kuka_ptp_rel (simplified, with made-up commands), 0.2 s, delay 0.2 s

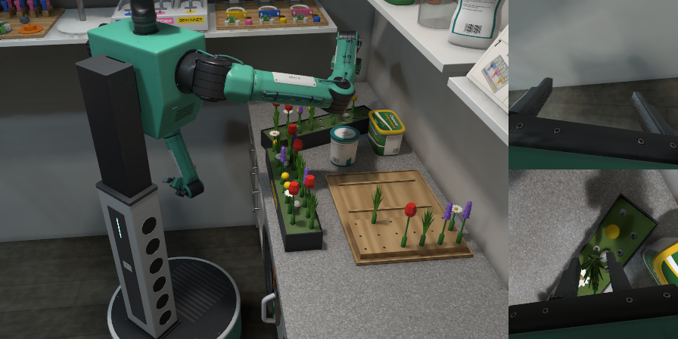R joints 71 41 -62 73 70 -84 9, 758 -333 1114, 24 9 -97, 31 -95 -1, 36. L joints 33 4 -137 46 -140 90 -50, 330 286 587, 24 86 -44, 59 -49 -64, 110. Torso joints 799. Base. Camera -894 -1175 1939, 65 52 -56, 62 -79 -2

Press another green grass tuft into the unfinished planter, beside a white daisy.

R: PTP_REL {A1 -0.75, A2 -0.13, A3 -0.28, A4 -0.31, A5 -0.31, A6 1.01, A7 -0.11}
R: GRIP(26.6)
L: PTP_REL {A1 -0.05, A2 -0.03, A3 0.00, A4 -0.12, A5 -0.01, A6 -0.06, A7 -0.02}
